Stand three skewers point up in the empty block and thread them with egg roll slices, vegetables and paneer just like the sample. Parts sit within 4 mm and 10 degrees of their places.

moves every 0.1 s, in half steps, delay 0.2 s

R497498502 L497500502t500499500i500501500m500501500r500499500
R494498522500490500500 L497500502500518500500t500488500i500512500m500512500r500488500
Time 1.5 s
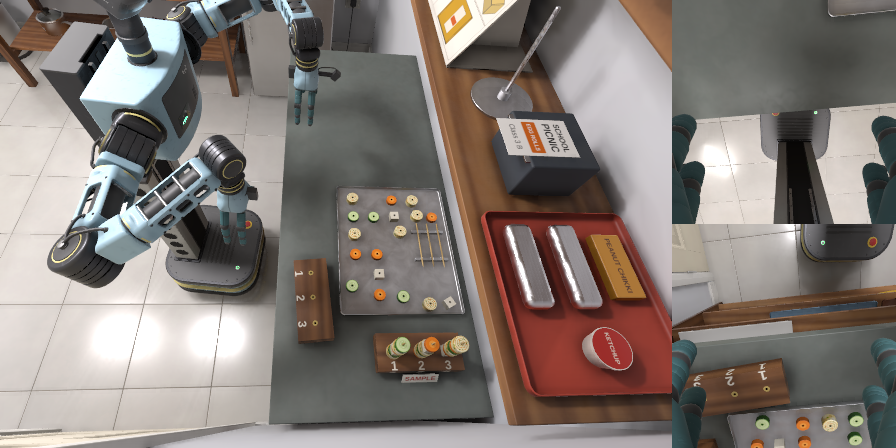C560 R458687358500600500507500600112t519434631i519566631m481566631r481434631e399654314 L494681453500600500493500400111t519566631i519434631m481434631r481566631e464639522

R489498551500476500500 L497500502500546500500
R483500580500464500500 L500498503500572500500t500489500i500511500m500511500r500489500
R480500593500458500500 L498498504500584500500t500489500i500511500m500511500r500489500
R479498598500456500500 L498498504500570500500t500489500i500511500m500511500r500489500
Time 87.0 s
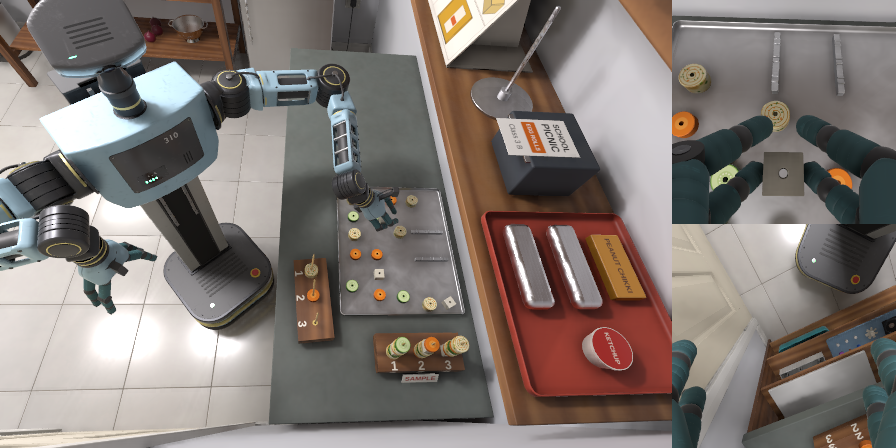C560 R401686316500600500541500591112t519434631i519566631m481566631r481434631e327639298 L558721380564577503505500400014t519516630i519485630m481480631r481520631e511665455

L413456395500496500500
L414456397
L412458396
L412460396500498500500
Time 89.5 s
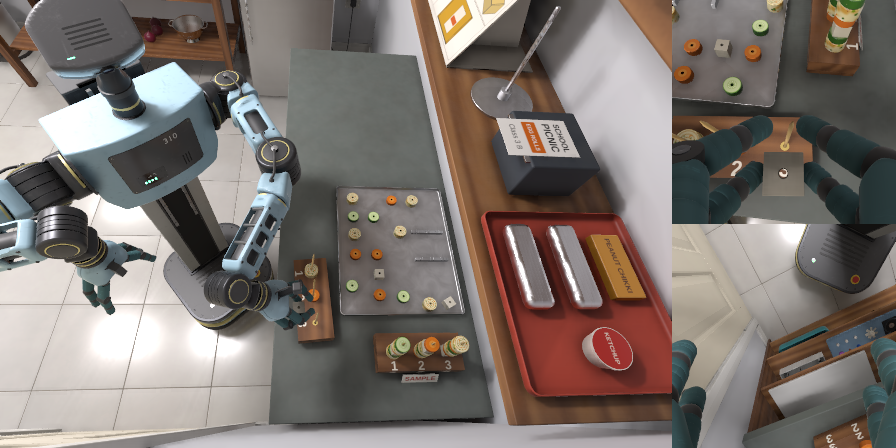C560 R401686315500600500541500591112t519434631i519566631m481566631r481434631e327639298 L499702307564576508512500401014t519516630i519485630m481480631r481520631e481656377

hold
L536498501500502500500
L568500501500504500500
L576500500
L557502502498504501500
L528506501
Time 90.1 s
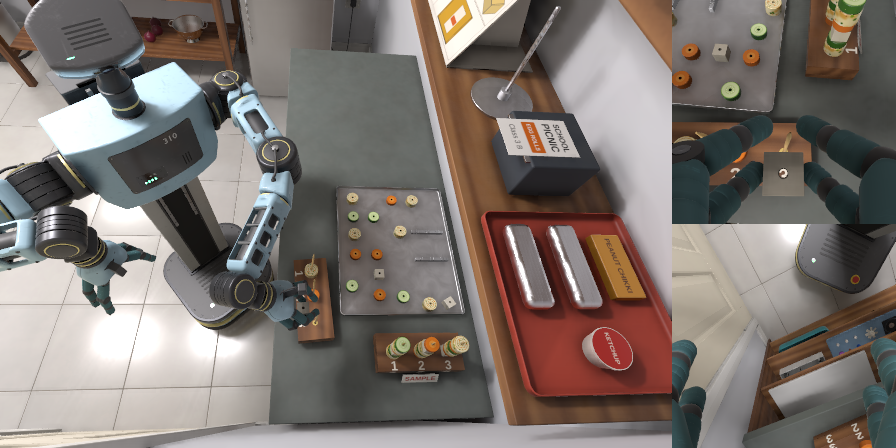C560 R401686315500600500541500591112t519434631i519566631m481566631r481434631e327639298 L503702307564576508511500401014t519516630i519485630m481480631r481520631e482656378

L511512502
L501522504
L498536504
L496562508
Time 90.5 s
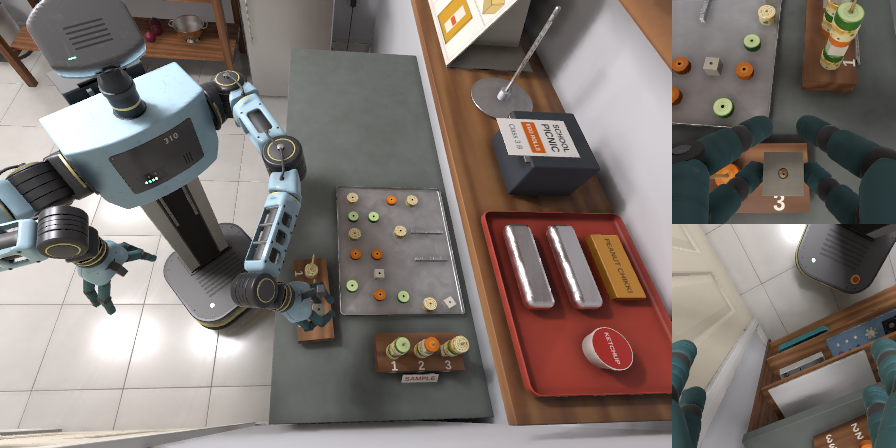C560 R401686315500600500541500591112t519434631i519566631m481566631r481434631e327639298 L511703306564577506510500400014t519516630i519485630m481480631r481520631e484657379

L497586510
L495602514
L495608514500500500500
L496608511
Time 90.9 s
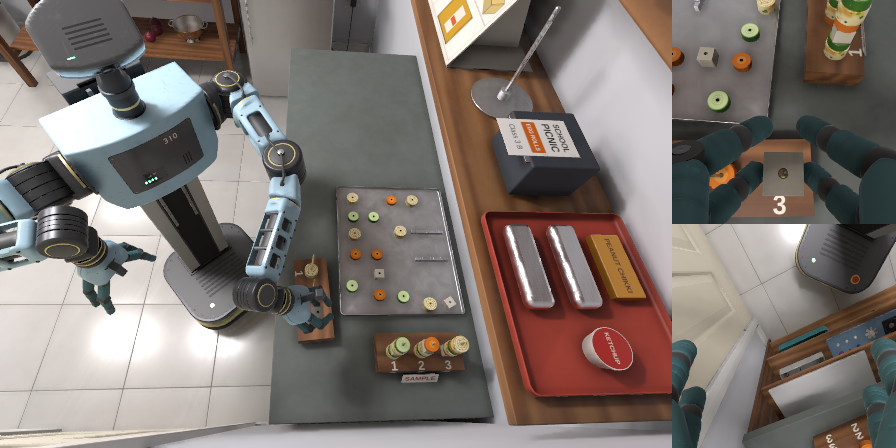C560 R401686315500600500541500591112t519434631i519566631m481566631r481434631e327639298 L510712307564577506510500400014t519516630i519485630m481480631r481520631e484661379

L498604507
L499578506
L498548504
L498522504
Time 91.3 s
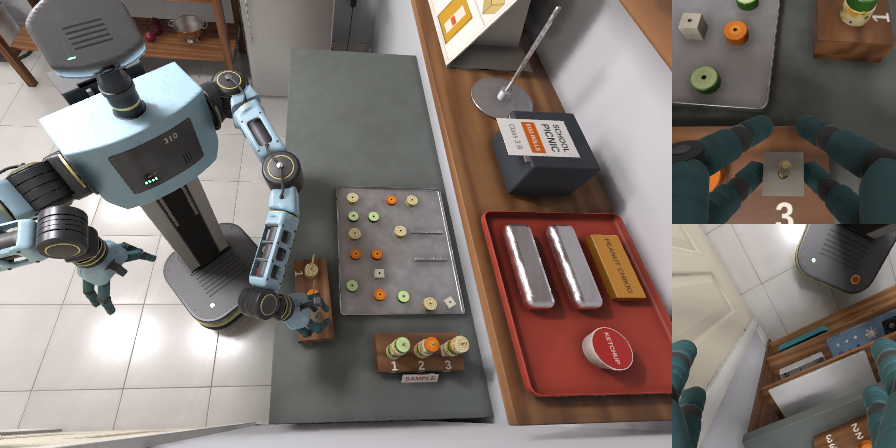C560 R401686315500600500541500591112t519434631i519566631m481566631r481434631e327639298 L510731308564577507510500401014t519516630i519485630m481480631r481520631e482670379

L498508504
L501500504
hold
hold
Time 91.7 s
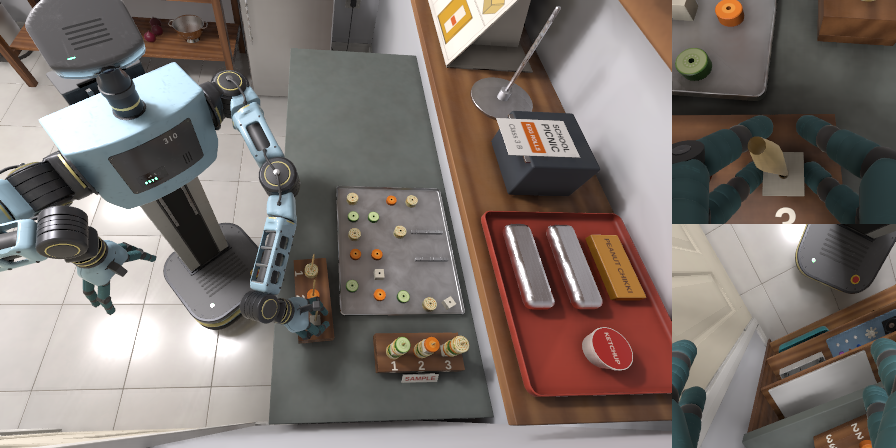C560 R401686315500600500541500591112t519434631i519566631m481566631r481434631e327639298 L509737308564577507510500400014t519516630i519485630m481480631r481520631e481674378

hold
hold
L502498506
hold
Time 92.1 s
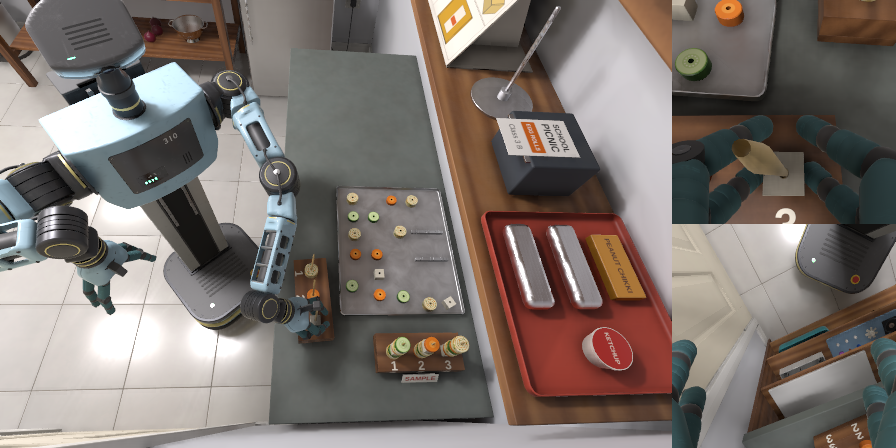C560 R401686315500600500541500591112t519434631i519566631m481566631r481434631e327639298 L510737308564577506510500400014t519516630i519485630m481480631r481520631e481674378

hold
L500498507
hold
hold
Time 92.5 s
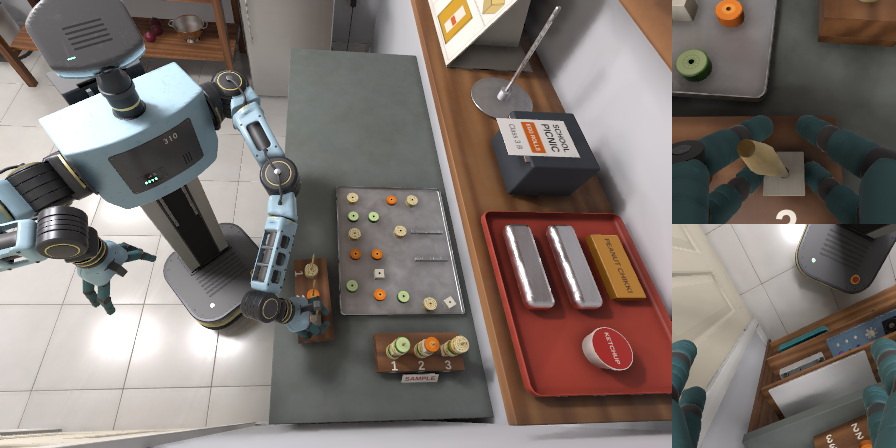C560 R401686315500600500541500591112t519434631i519566631m481566631r481434631e327639298 L510737308564577506510500400014t519516630i519485630m481480631r481520631e481674379

hold
Lm500504499r500494498
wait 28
Lt500502500i500498500m500502499r500496499
Lt500511501i500489501m500493500r500505500
Lt500521501i500479501m500483500r500515500
Lt500522500i500477501m500480500r500518500
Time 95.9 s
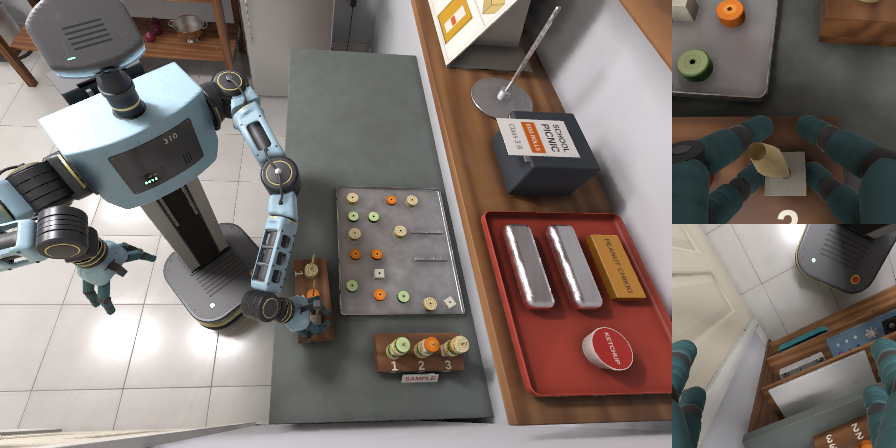C560 R401686315500600500541500591112t519434631i519566631m481566631r481434631e327639298 L510737309564577506510500400015t519516630i519485630m481481631r481521631e482673379

hold
Li500491500m500491500
hold
hold
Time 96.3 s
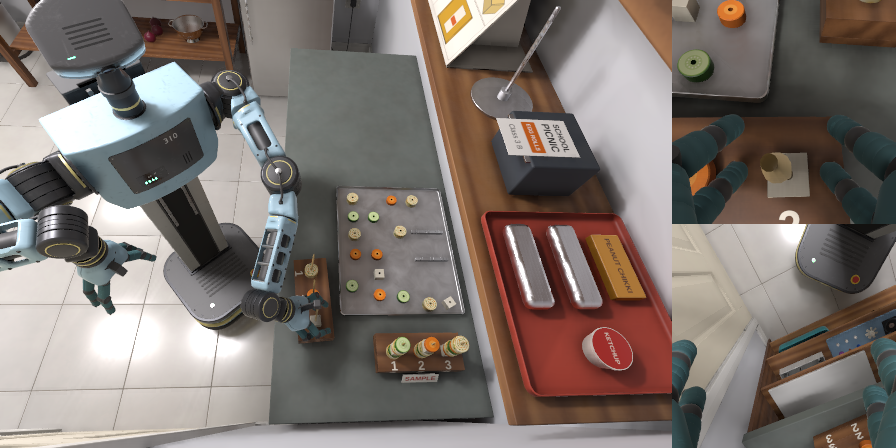C560 R401686315500600500541500591112t519434631i519566631m481566631r481434631e327639298 L510737309564577507510500400058t519538631i519464631m481464631r481536631e482673379

L500494503
L500486503
L502462503
L505426504
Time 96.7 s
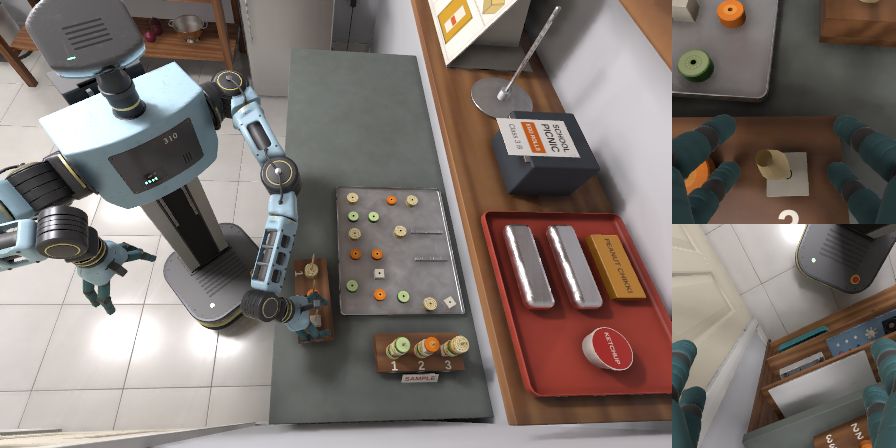C560 R401686315500600500541500591112t519434631i519566631m481566631r481434631e327639298 L510737309564577506510500400063t519540631i519460631m481460631r481540631e482673379

L508394504
L515370506
L522364509
L527362512
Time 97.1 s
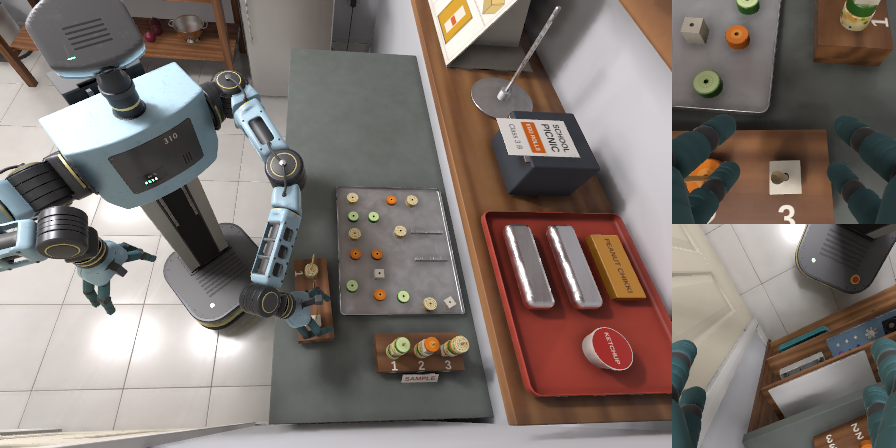C560 R401686315500600500541500591112t519434631i519566631m481566631r481434631e327639298 L511724309564577506510500400064t519540631i519460631m481460631r481540631e485668380

L540378530500502500500
L559408558500504500500
L578442586500510500500
L588472604500518500500
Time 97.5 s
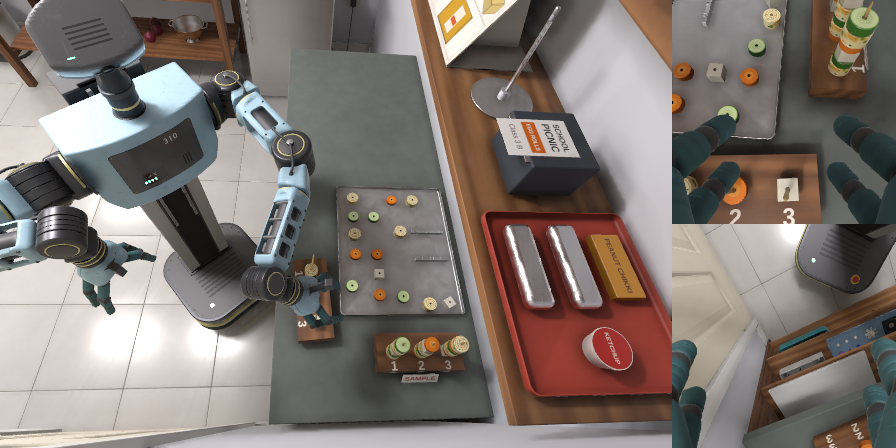C560 R401687315500600501541500591112t519434631i519566631m481566631r481434631e327639298 L516702311564577506509500400064t519540631i519460631m481460631r481540631e489657383

L593490613500524500500
L593498613502528499500
L591500614502530499500
L590502612502532499500
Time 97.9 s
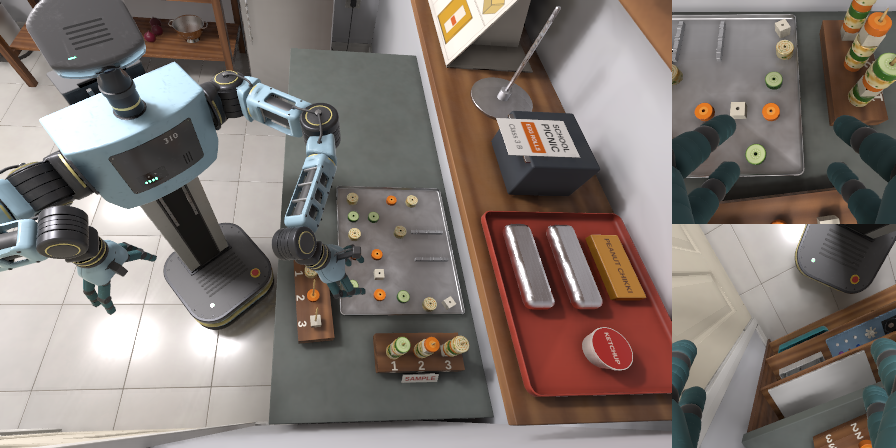C560 R401686316500600501541500591112t519434631i519566631m481566631r481434631e327639298 L531697328564577498498499400064t519540631i519460631m481460631r481540631e504652402

L591506614501532502500
L591512614501534502500
L590524610500534500500
L586538608500536500500
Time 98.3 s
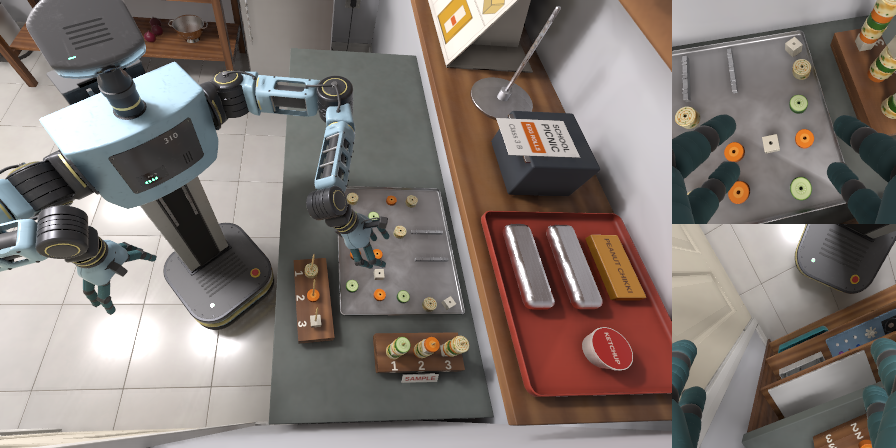C560 R401686316500600501541500591112t519434631i519566631m481566631r481434631e327639298 L546698346563576486479500402064t519540631i519460631m481460631r481540631e513653427

L582556601500536500500
L575570596500536500500
L569586588500534500500
L562598579500532500500
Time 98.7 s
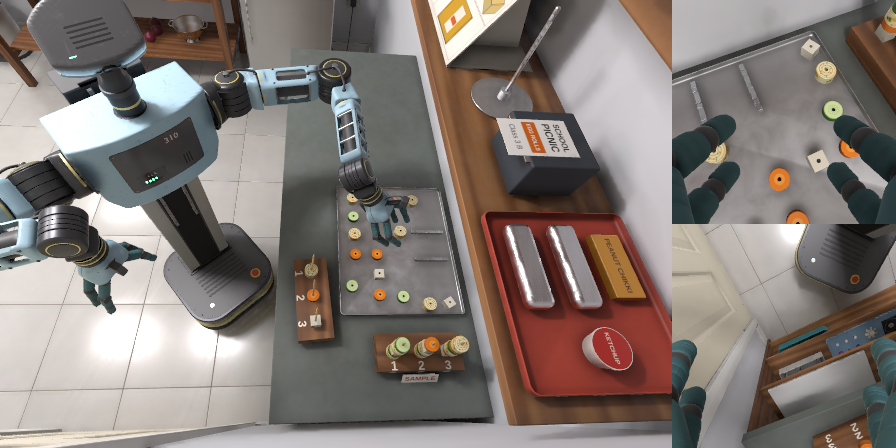C560 R401686316500600500541500591112t519434631i519566631m481566631r481434631e327639298 L561705364558577473459500409064t519540631i519460631m481460631r481540631e512657451

L556608571500532500500
L550616563499530498500
L545612556499528498500
L539606551499522498500
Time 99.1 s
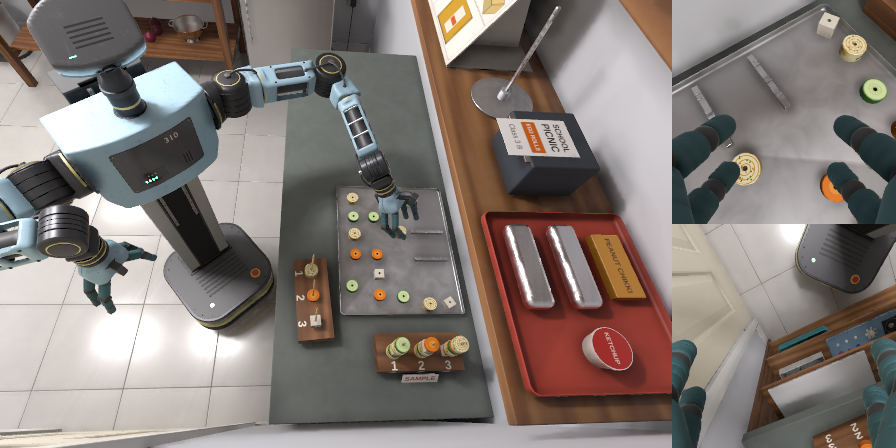C560 R401686316500600500541500591112t519434631i519566631m481566631r481434631e327639298 L572724377551577461440500420064t519540631i519460631m481460631r481540631e508663463

L529580538500516500500
L515548524
L504518509502504499500
hold
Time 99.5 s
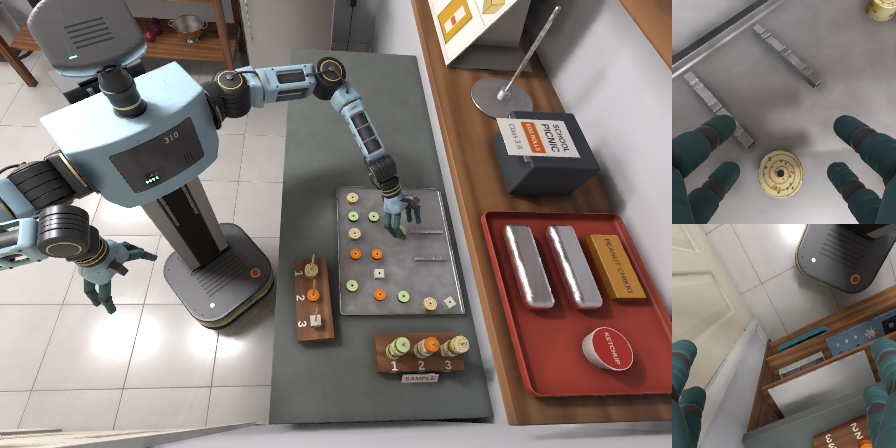C560 R401686316500600500541500591112t519434631i519566631m481566631r481434631e327639298 L578739384547577456432499427064t519540631i519460631m481460631r481540631e508666463

hold
hold
hold
hold
L497498500
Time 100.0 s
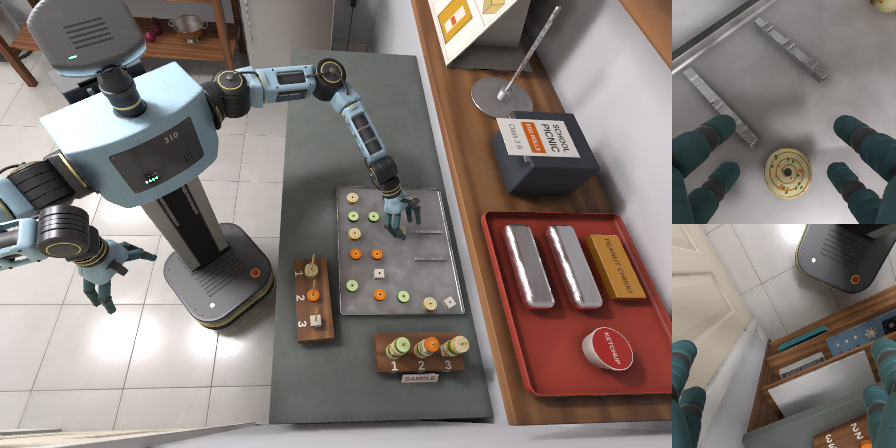C560 R401686316500600500541500591112t519434631i519566631m481566631r481434631e327639298 L578740385547577456431500427064t519540631i519460631m481460631r481540631e508666463

L495498496
hold
hold
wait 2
L497522500t500490500i500509500m500510500r500491500
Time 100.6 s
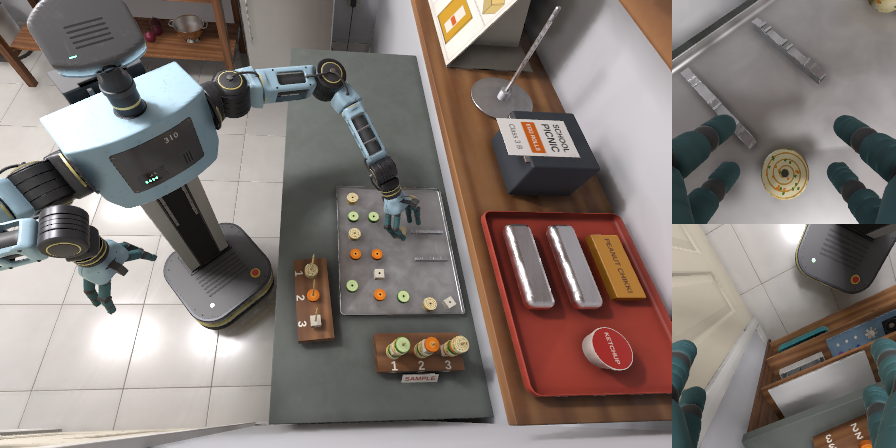C560 R401686316500600500541500591112t519434631i519566631m481566631r481434631e327639298 L578740384547577456431500427064t519540631i519460631m481460631r481540631e508666463

L497544500t500488500i500512500m500512500r500488500
L497542500t500488500i500512500m500512500r500488500e507504480
L498524501t500488500i500512500m500512500r500488500e505502486
Lt500498500i500504499m500504499r500496499
Lt500497500i500506499m500506499r500494499
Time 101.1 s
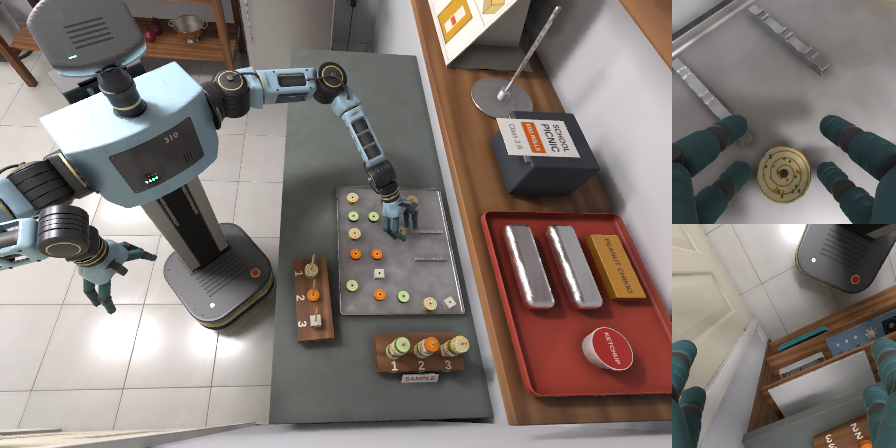C560 R401686316500600500541500591112t519434631i519566631m481566631r481434631e327639298 L578745384547577456431500427044t519530631i519470631m481470631r481530631e509668461

Lt500499500
Lt500496499i500505499m500506499r500494499
Lm500506499r500494499
hold
hold
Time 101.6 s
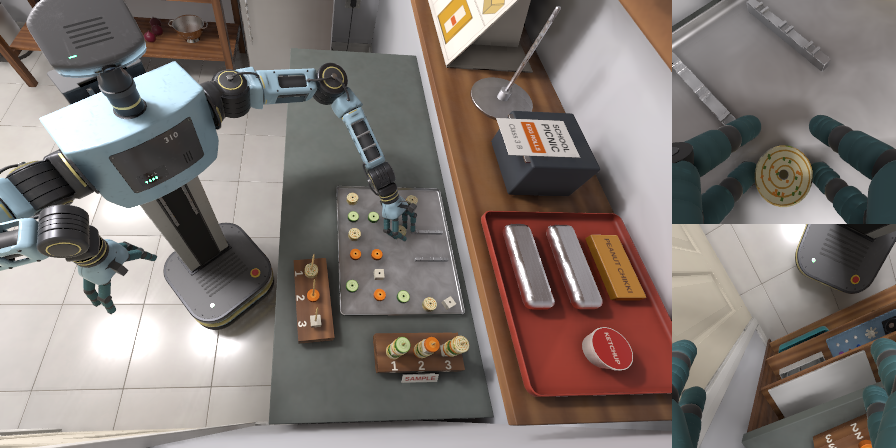C560 R401686316500600500541500591112t519434631i519566631m481566631r481434631e327639298 L578746384547577456431500427030t519524631i519478630m481474631r481526631e509668460

hold
hold
hold
L497470500
L494438499500498500500
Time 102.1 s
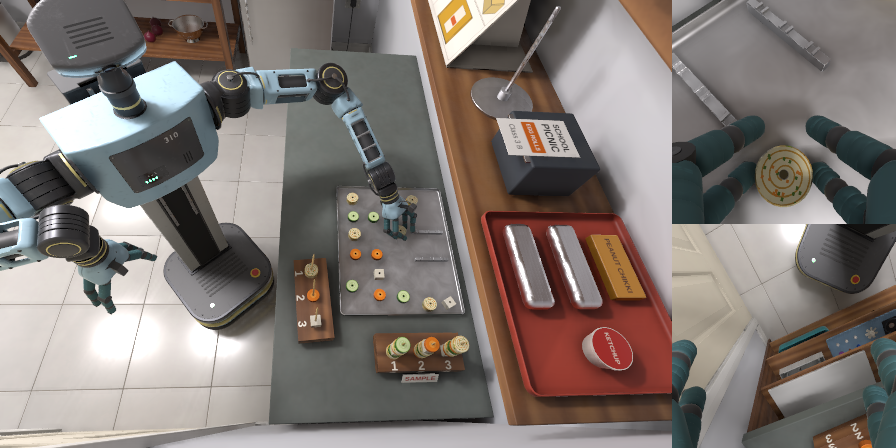C560 R401686316500600500541500591112t519434631i519566631m481566631r481434631e327639298 L578746384547577456431500427026t519522630i519480630m481474631r481526631e509668460

L487402492499492498500
L474388485500486500500
L450390467500480500500
L430400450500476500500
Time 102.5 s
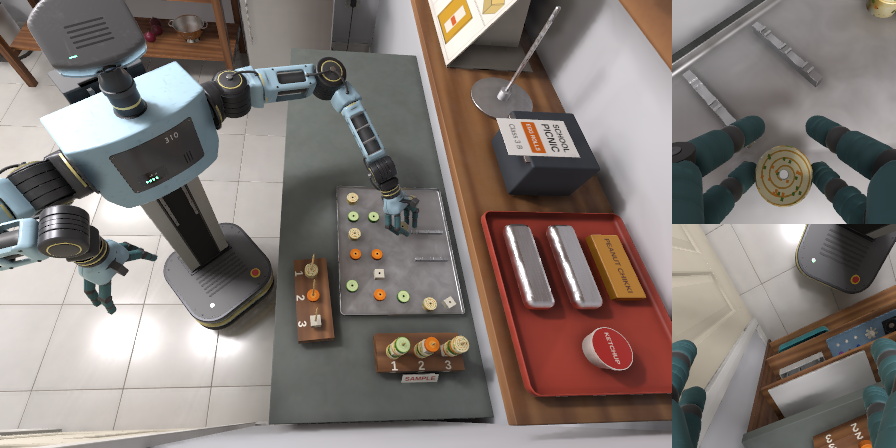C560 R401686316500600500541500591112t519434631i519566631m481566631r481434631e327639298 L577736383548577457433500426026t519522630i519480630m481474631r481526631e508666463

L413416438500474500500
L402428431500472500500
L397438427500470500500e523484450
L392444424500470500500e522480430
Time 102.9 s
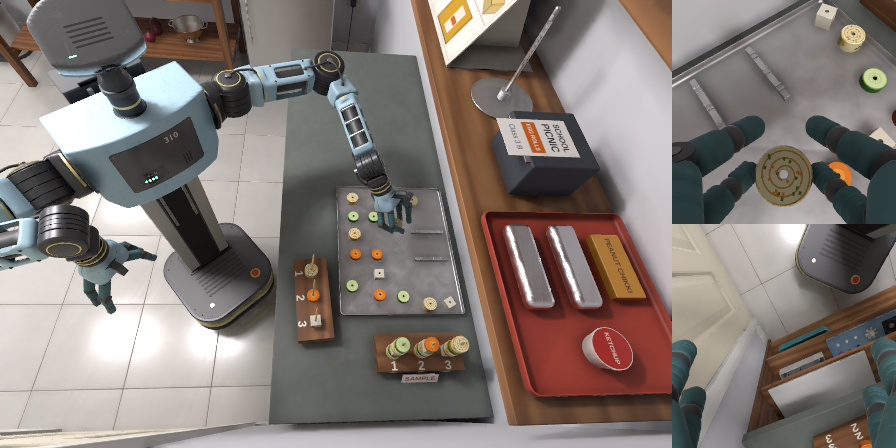C560 R401686316500600500541500591112t519434631i519566631m481566631r481434631e327639298 L566720376553577464444500417026t519522630i519480630m481474631r481526631e507663465

L389450423500470500500e526476412
L388454422500470500500e525480401
L388458422500470500500
L388462422500470500500
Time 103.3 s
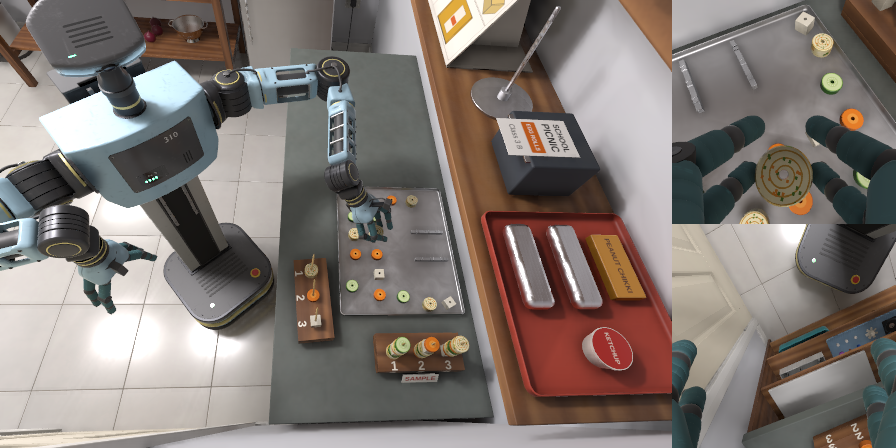C560 R401686316500600500541500591112t519434631i519566631m481566631r481434631e327639298 L548711363559577474459500409026t519522630i519480630m481474631r481526631e511660455

L385468421500470500500
L385474421500470500500
L384478423500470500500
L385484424500472500500
